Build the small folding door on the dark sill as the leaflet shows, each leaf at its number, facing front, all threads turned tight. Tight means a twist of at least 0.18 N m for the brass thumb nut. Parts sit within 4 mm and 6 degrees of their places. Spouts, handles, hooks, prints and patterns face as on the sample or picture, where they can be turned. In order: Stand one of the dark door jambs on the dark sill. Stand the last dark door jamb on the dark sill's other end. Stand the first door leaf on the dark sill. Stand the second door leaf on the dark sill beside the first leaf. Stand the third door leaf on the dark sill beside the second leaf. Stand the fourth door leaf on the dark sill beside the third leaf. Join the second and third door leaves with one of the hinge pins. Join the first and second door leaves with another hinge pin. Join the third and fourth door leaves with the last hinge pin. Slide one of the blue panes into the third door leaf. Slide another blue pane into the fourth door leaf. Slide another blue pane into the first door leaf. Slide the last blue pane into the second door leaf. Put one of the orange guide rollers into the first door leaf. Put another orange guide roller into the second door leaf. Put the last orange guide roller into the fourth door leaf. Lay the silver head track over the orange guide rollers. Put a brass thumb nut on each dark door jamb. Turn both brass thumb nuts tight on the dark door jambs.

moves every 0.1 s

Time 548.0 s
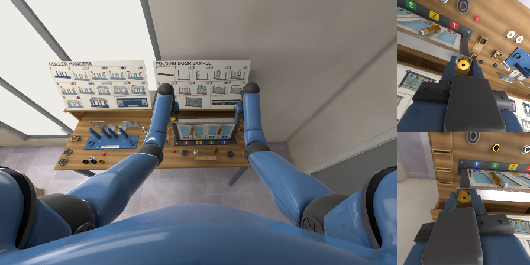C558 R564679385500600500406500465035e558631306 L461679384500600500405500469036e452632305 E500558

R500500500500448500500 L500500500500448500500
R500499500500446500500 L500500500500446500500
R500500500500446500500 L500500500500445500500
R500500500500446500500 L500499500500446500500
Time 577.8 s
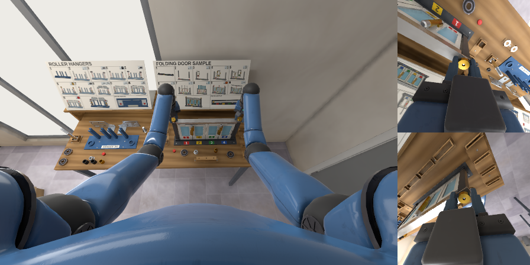C558 R564680385500600500591500458034e558631305 L461679384500600500408500461027e452632305 E500558

R500499500
hold
hold
hold
hold
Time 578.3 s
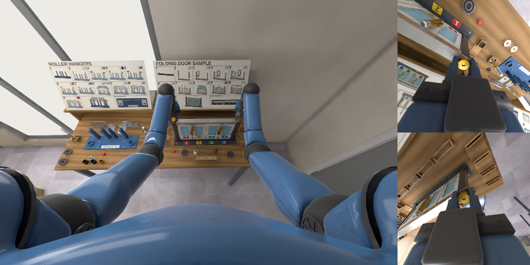C558 R564680385500600500591500458026e558631305 L461679384500600500408500461027e452632305 E500558

R500499500500504500500
R500499500500519500500
R500499500500537500500
R499499499500545500500
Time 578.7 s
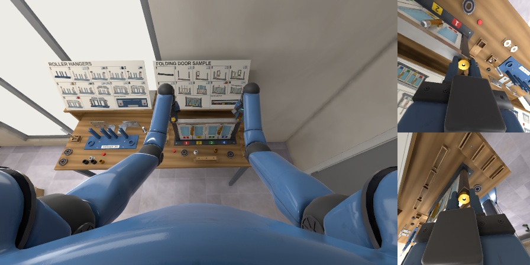C558 R564680385500600500570500428027e558631306 L461679384500600500408500461027e452632305 E500558

R499500499500546500500
R499500500500545500500
R499500500500546500500
R499499500501545500500
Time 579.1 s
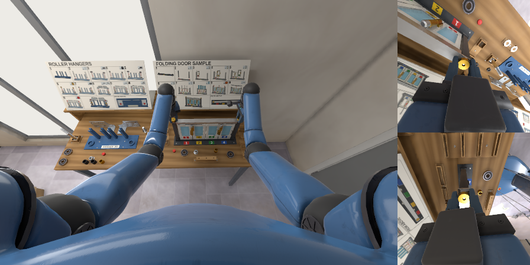C558 R564680385500600500509500400027e558631306 L461679384500600500408500461027e452632305 E500558

R499499501501545500500
R499499501500546500500
R499499501501543500500
R500500501501527500500
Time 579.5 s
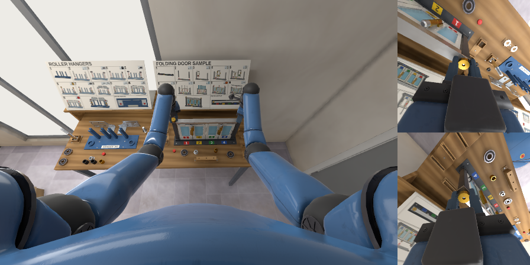C558 R563680385500600500449500414027e558631305 L461679384500600500408500461027e452632305 E500558

hold
hold
hold
R500500501500511500500
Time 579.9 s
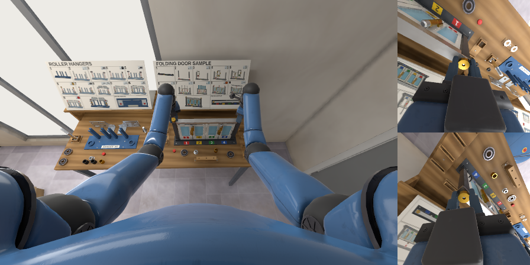C558 R564680385500600500444500417027e558631306 L462679384500600500408500461027e452632305 E500558

R500500501500520500500
R501499501501515500500
hold
hold
